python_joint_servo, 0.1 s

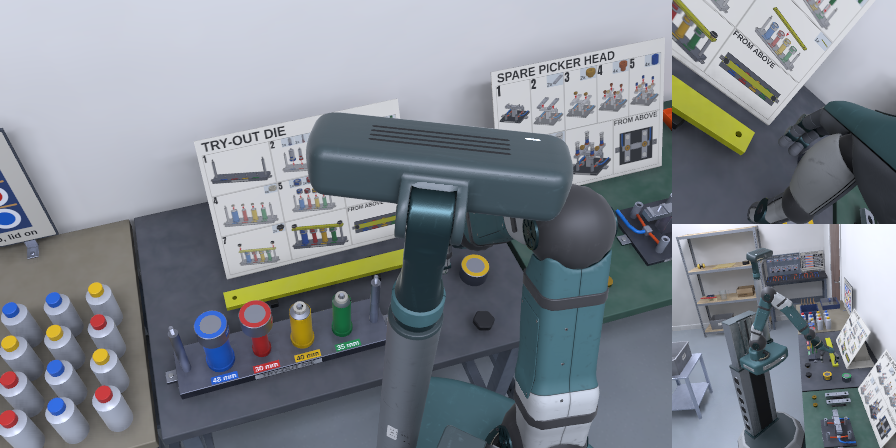R joints -36 14 132 -4 0, 421 282 82, -1 0 -100, 81 59 -1, 68, tips 16 5 125, 22 88 125, 4 89 126. Torso joints 625. Base. Camera -392 78 1166, 56 30 -77, 46 -89 -1
arm.servo_j([-0.629, 0.252, 2.312, -0.061, 0.000])
arm.gripper.move(0.068)
arm.move_thumb(0.016, 0.005, 0.125)
arm.move_index(0.022, 0.088, 0.125)
arm.move_middle(0.004, 0.089, 0.126)
torso.move(0.625)
base.move(0.000, 0.000, 0.000)

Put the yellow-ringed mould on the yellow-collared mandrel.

arm.servo_j([-0.516, 0.277, 2.343, -0.123, -0.005])
arm.gripper.move(0.069)
